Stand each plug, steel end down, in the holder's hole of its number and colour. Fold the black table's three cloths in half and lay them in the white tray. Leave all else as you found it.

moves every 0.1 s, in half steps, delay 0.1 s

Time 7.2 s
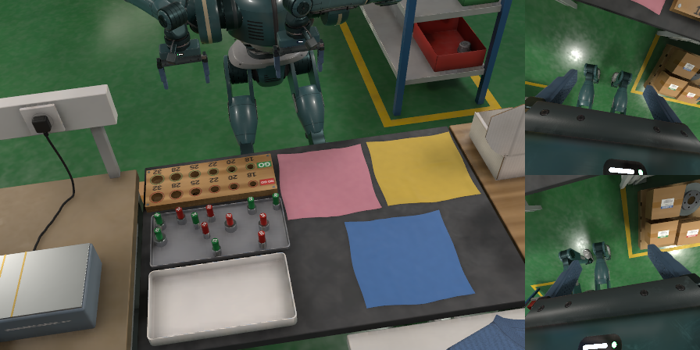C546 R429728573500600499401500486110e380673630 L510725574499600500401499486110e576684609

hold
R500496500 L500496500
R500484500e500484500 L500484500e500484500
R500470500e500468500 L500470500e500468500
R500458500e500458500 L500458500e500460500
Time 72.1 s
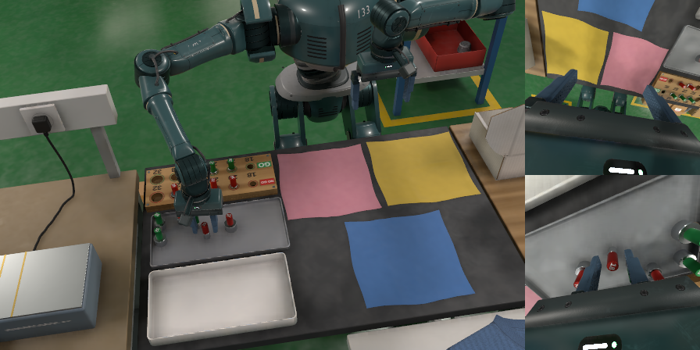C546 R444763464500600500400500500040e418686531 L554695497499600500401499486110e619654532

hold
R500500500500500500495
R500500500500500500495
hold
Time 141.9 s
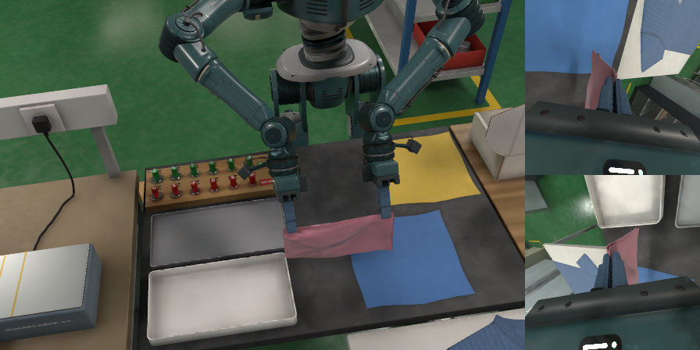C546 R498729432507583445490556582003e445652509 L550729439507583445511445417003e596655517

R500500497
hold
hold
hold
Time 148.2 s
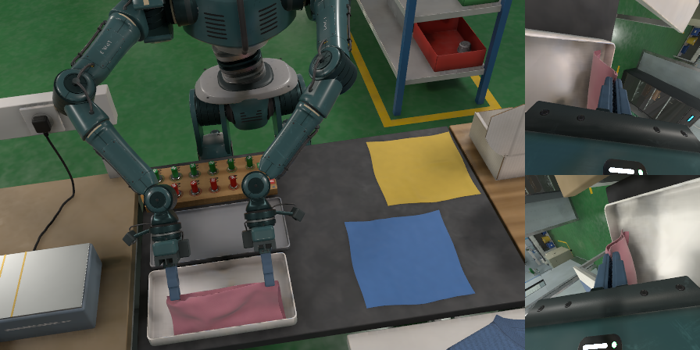C546 R433748406508571430492570571003e385669489 L485748412508571430508429430003e526672497

R495518523507500501500 L497518524507500501500
R495520523507500501500 L497518521508500500500
R495520523507500501500 L498520520508500500500
R497520521507500501500 L497520521507500501500
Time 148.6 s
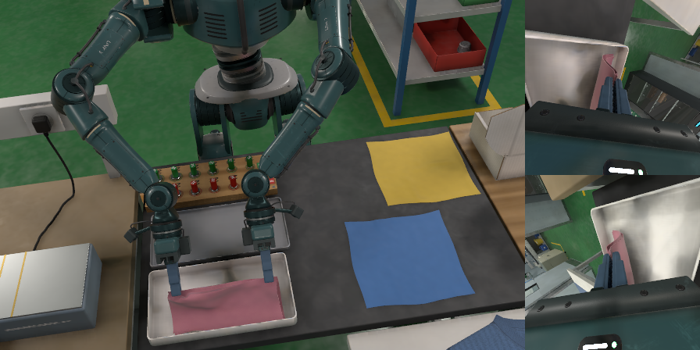C546 R433752411507575434492566574003e384669490 L484752417507575434508434426003e528672497

R498520520507500501500 L497520521507500501500
R498520520507500501500 L496520519507500501500
R496520519507500501500 L496520519507500501500
R498520517506500500500 L498520517
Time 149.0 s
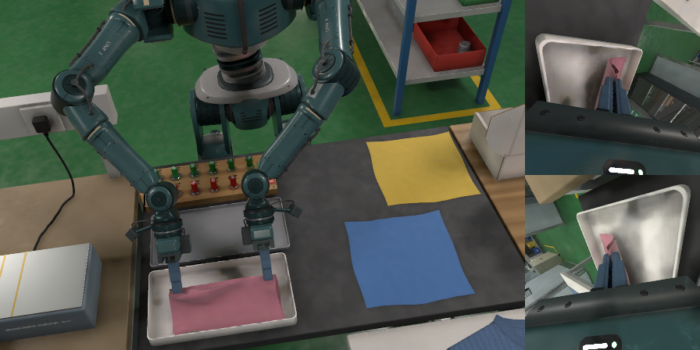C546 R432757416507578438491562578003e383670490 L484757422507578438509438422003e528674497

R499520516506500500500 L499520516504500501500
R498520514 L498520514506500500500
R499518513504500501500 L498518514506500500500
R498518514506500500500 L498518514
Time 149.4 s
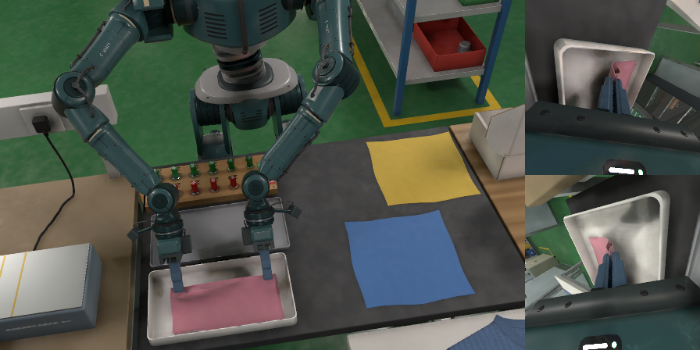C546 R431761419507580441491560580003e383672490 L483761425506581441509441420003e528676498

R498518514 L499518513504500501500
R498518511503500500500 L498518511
R497512509 L497512509503500500500
R500508506503500500500 L499508507
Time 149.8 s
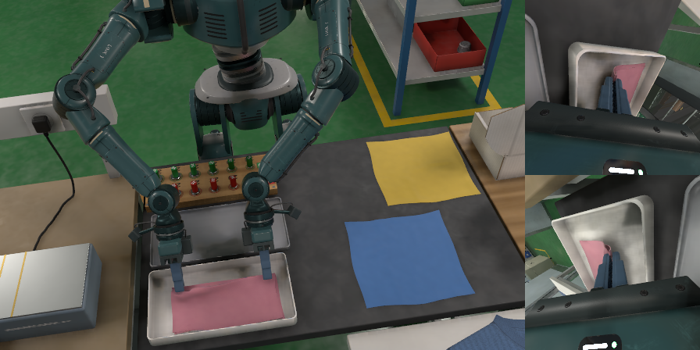C546 R431765421507582443491557582003e383673491 L483765428506582443509443418003e528678498

R500504503
hold
hold
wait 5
R501500499500500500515 L500500500500500500515
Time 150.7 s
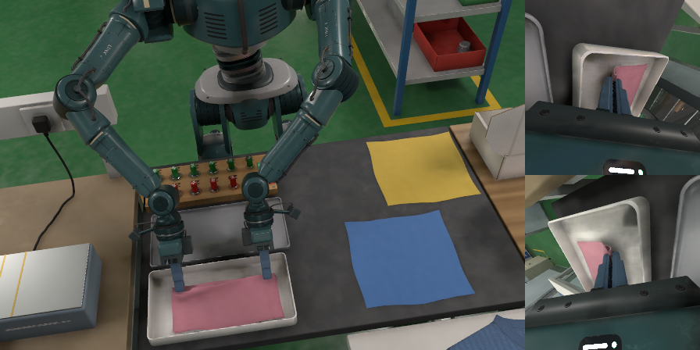C546 R431766422507583444491556582003e383674491 L483766428506582444509443418003e528678498

hold
R500500500
hold
R499498501
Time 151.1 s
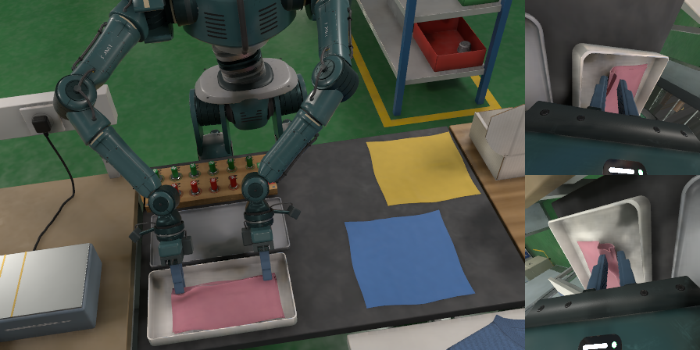C546 R431766422507582444491557582018e383674491 L483766428506582444509443418018e528678498

R500496503 L499496501
R500490506 L497492506
R499486507 L499486510
R499484510 L499484513
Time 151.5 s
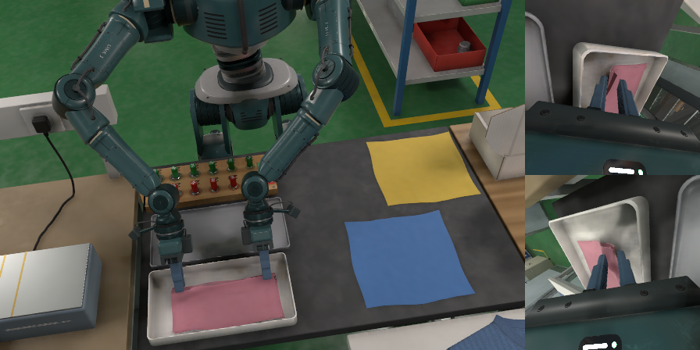C546 R431765423507583444491556582018e382673491 L483765429506582444509443418018e528677498

R498482511e492484500 L499482513
R496480513 L499480510
R498480511501500501500 L499480510501500501500
R499476510504500501500 L496476510504500501500
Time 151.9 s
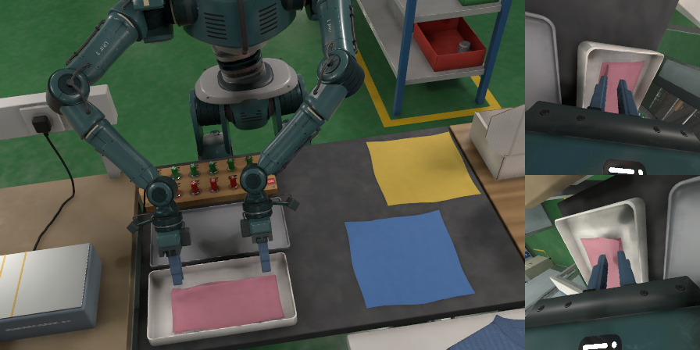C546 R431761425507582444491557582018e379670492 L482761432506582444509443418018e531674497

R499466507507500501500 L499468507508500500500
R504462504513500501540 L507462504513500501540
R514462502519500504540 L517462502517500502540
R533470503521500503540 L534468504523500502539
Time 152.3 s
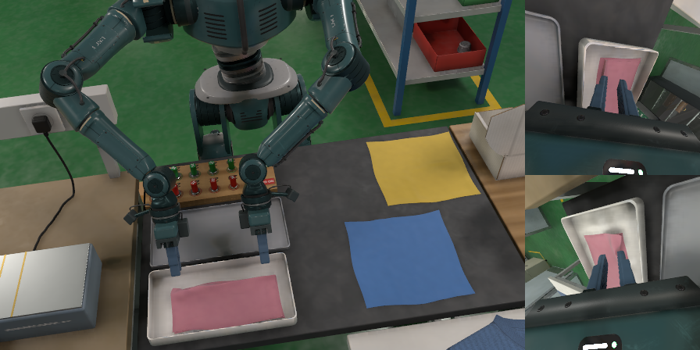C546 R431754427506586449491552585019e378664492 L482754433505586448509448415021e534668497

R554478504524500503500 L553478505527500503500
R568484506528500505500 L568484506528500505500
R574486509528500505500 L577488509530500503500
R575488510530500503500 L577488509530500503500
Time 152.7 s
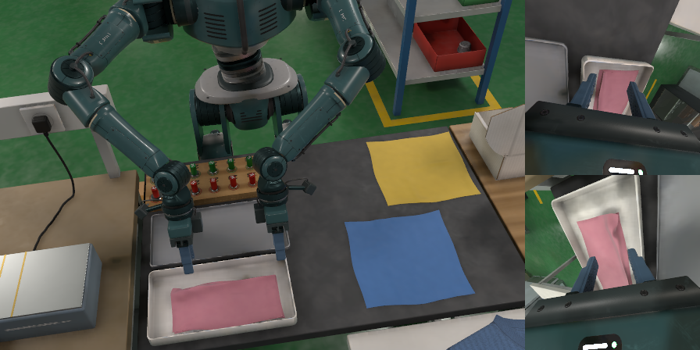C546 R441748428504594465490535593055e388660487 L493748434503594466510465407057e543664497

R577488511530500503500 L577488509530500503500
R575488510527500503500 L577490509527500503500
R572488507527500503500 L574490509527500503500
R560490506524500503500 L561490508523500502500
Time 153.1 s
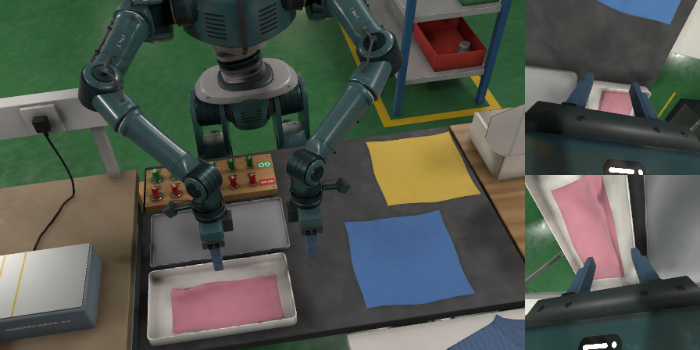C546 R458745430501599487489514598059e405662482 L510746436501599487511487401060e552664499

R541494506514500502500 L541492506516500501500
R523496505507502501500 L523494502508500500500
hold
R501500499500500500500
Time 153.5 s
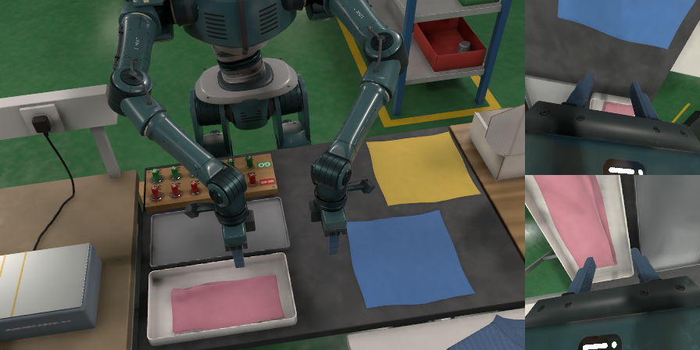C546 R468744431500600500489500599059e418665482 L520744437499600499511499401060e555665500

L500502500500500500500
hold
L500500500
B500501500
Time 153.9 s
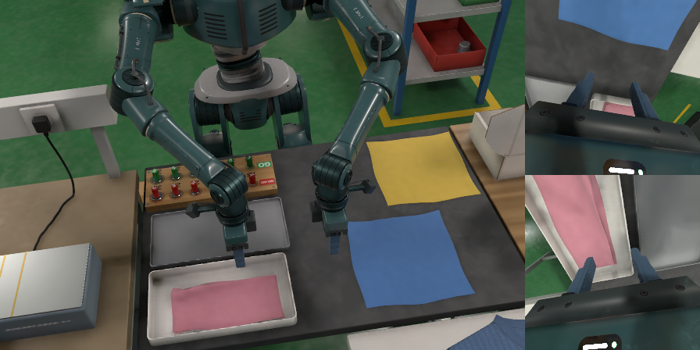C546 R468744431500600500489500599059e418666482 L520744437499600500511500401060e555665500

B500505500
B500511499
B500517499
B500523499
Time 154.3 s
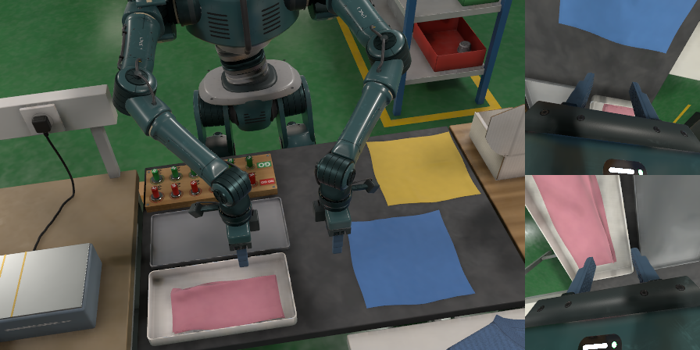C546 R471744431500600500490500599059e420666482 L523744438499600500511500401060e557665500

B500527499
B500530499
B500533499
B500535498
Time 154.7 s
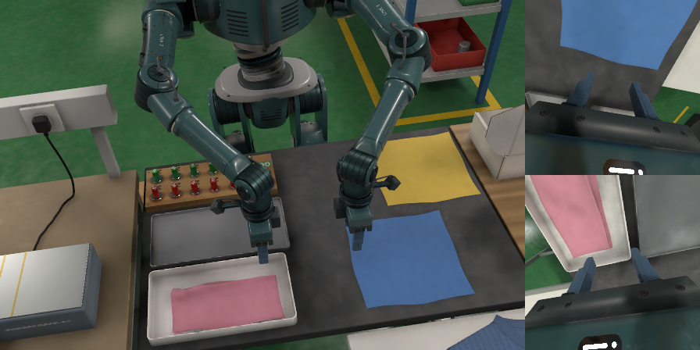C546 R483744433500600500490500599059e432665484 L535744439499600500510500401060e568665502

B500535498
B499534499
B499533499
B500531499
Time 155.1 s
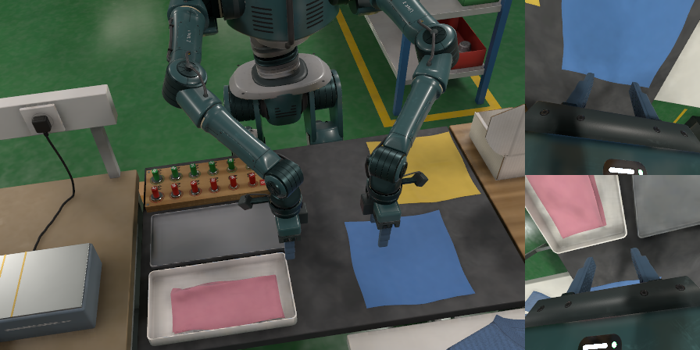C546 R497744435500600500490500600059e446665486 L550744441499600500510500400060e583665503

B500528499
B500524499
B500518499
B500512499
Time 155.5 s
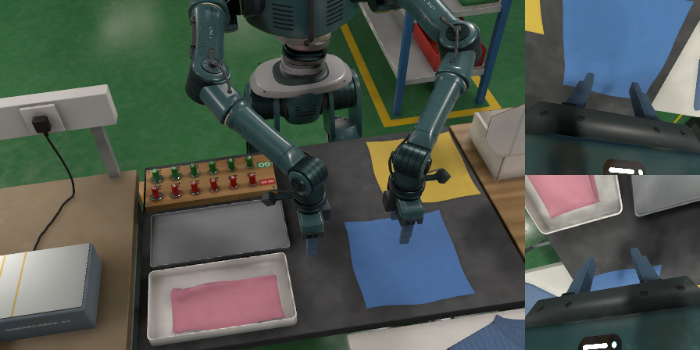C546 R509744436500600500491500600059e458665488 L561744442499600500510500400060e595665504

B500507499
hold
B500501500
B500501500
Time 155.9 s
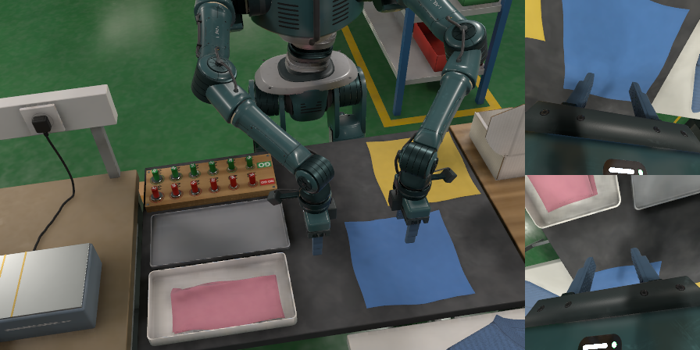C546 R511744437500600500491500600059e462665488 L563744442499600500509500400060e598665505

B500503500
B500504500
B500505500
B500505500
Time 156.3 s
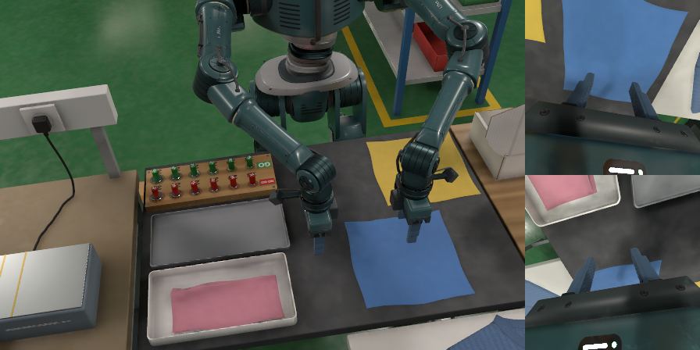C546 R512744437500600500491500600059e463665488 L564744442499600500509500400060e599665505

B500506500
B500507500
B500508500
B500508499
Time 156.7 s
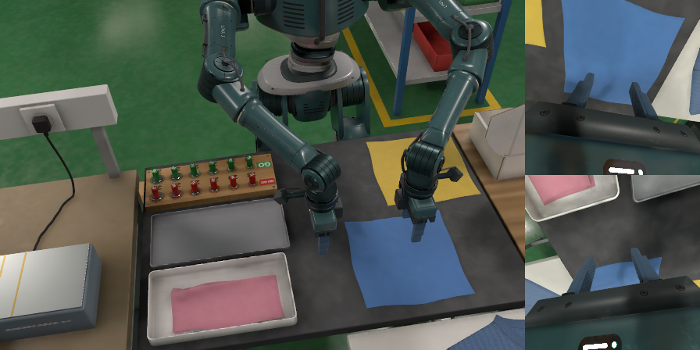C546 R515744437500600500491500600059e465666489 L567744443499600500509500400060e602665505

B500509499
B500509500
B500509500
B500510500
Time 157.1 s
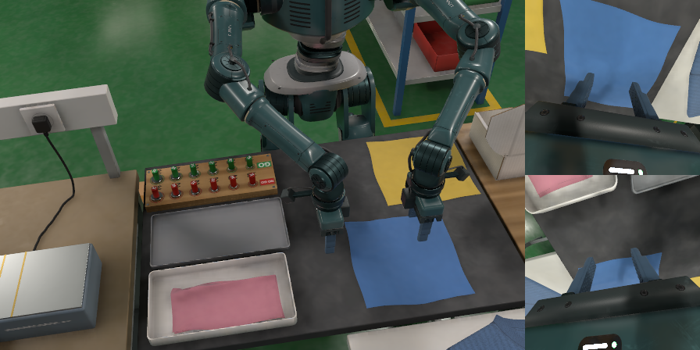C546 R519744437500600500491500600059e469665489 L571744443499600500509500400060e606665505

B500511499
B500511499
B500510499
B500510500
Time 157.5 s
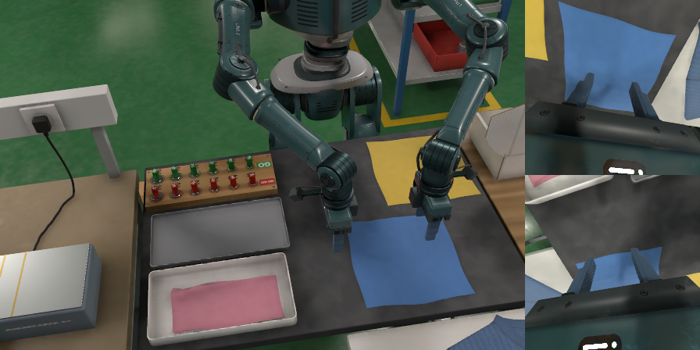C546 R523744438500600500491500600059e473665490 L575744443499600500509500400060e610665506

B500511500
B500511500
B500510499
B500510499
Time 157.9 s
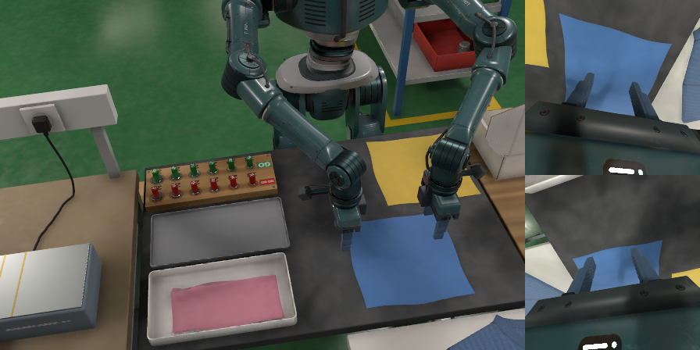C546 R528744439500600500491500600059e478665490 L580744444499600500509500400060e615665506

B500510500
B500509500
B500508500
B500508499
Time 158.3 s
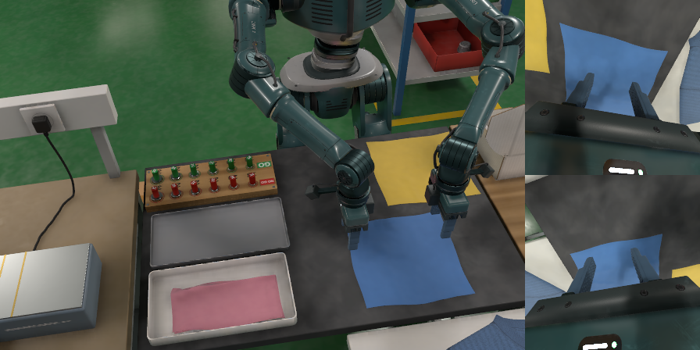C546 R531744439500600500491500600059e482665491 L584744444499600500509500400060e619665506

B500508499
B499507500
B499506500
B500505500
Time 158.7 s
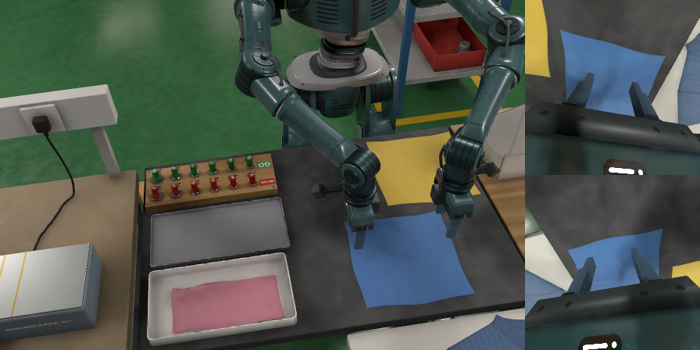C546 R534744440500600500491500600059e485665491 L587744445499600500509500400060e622665507

B501504500
B500503500
B500503500
hold
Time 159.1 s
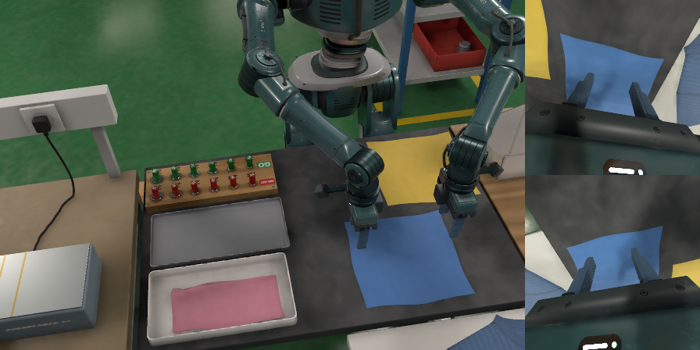C546 R536744440500600500492500600059e487665491 L588744445499600500509500400060e624665507

hold
hold
hold
hold
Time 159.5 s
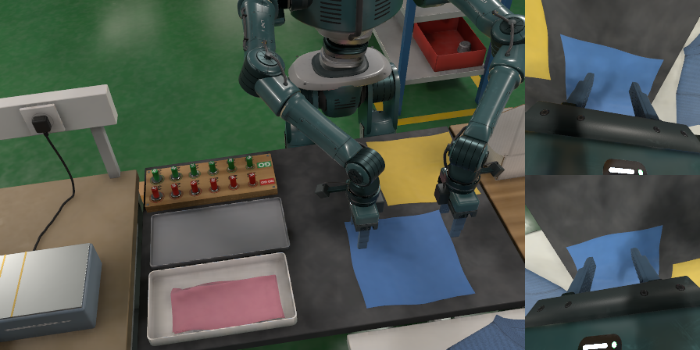C546 R536744440500600500492500600059e488665491 L588744445499600500509500400060e624665507

hold
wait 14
R500506500 L500506500
R501514501 L501514501
R504528501 L503528500
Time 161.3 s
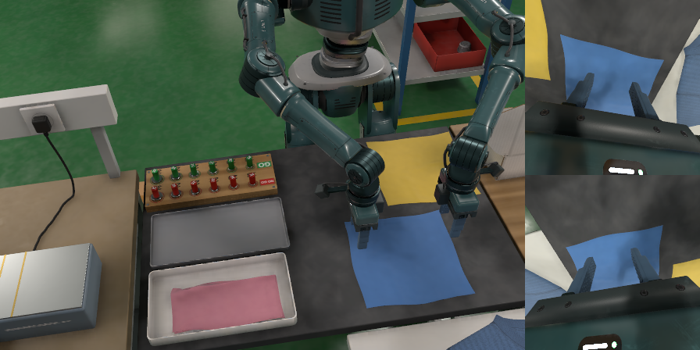C546 R536745440500600500492500600059e488666492 L588745445499600500509500400060e624666507

R504536501 L504536501
R503542503 L504542501
R503544500 L506544500
R504546501 L504546501
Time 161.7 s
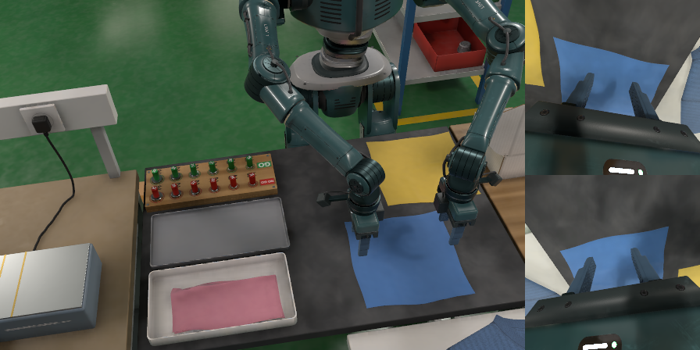C546 R537753440500600500492500600059e490670492 L589753445499600500509500400060e623670507

R504544501 L503544500
R504542501 L503542500
R504538501 L504538501
R503528503 L503528500
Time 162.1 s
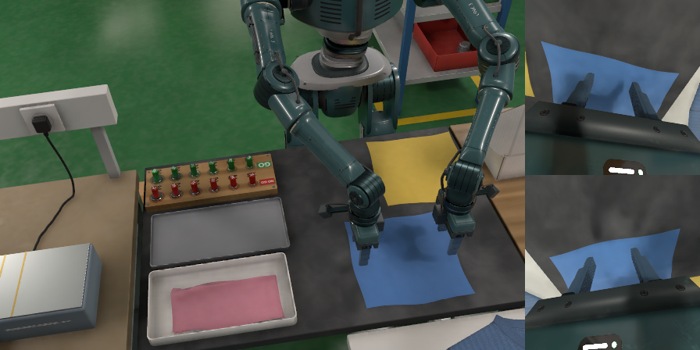C546 R538763440500600500492500600059e495677494 L590763445499600500509500400060e620676508

R503518500 L500518500
R500510500 L500508500
hold
hold
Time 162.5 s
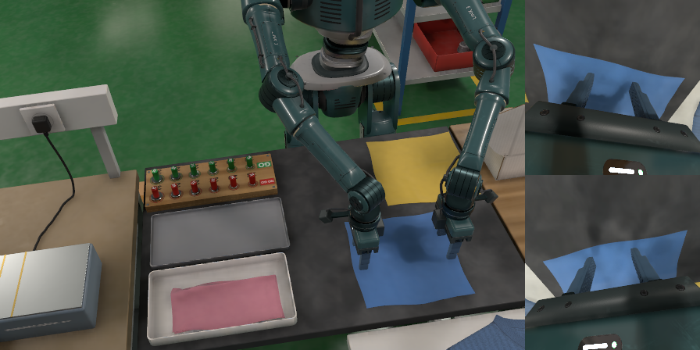C546 R538766440500600500491500600059e497680495 L591766445499600500509500400060e618679508

hold
R501502499 L501502499
R501504499 L503506500
R503510500 L503512500
R504512498 L504514498
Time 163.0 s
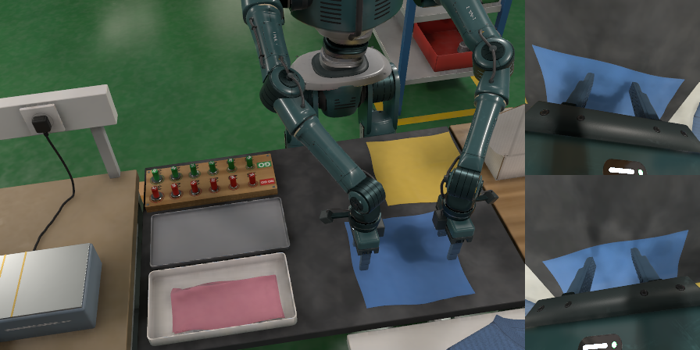C546 R539767440500600500492500600059e498681495 L591767445499600500509500400060e618680508

R504514498 L504514498
R501512499 L504512498
R501508499 L501510499
R500506500 L500506500
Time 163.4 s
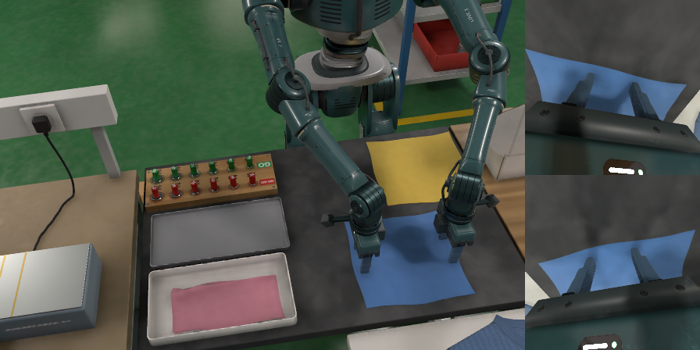C546 R539769440500600500491500600059e501683497 L592770445499600500509500400060e616682508

R500506500 L500506500
R500506500500498500500
R501504501 L500504500
R501504501
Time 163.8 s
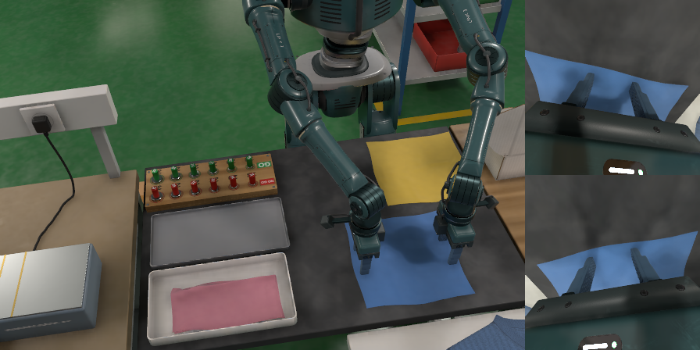C546 R539770440500600500491500600059e502684497 L592771445499600500509500400060e615683508

hold
R501504501501500499500
hold
hold
R501504501500500500493 L500504500501500499493
